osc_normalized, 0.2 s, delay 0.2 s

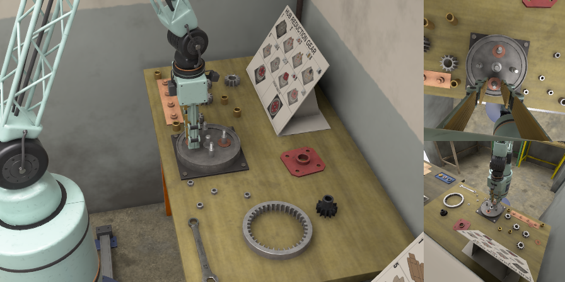R 205 -475 878, 0 0 -100, -100 0 0, 40. Camera -1043 -289 1938, 74 -15 -65, -21 -98 -1

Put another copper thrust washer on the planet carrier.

[0.000, 0.002, -0.030, 0.000, 0.000, 0.000, 0.57]
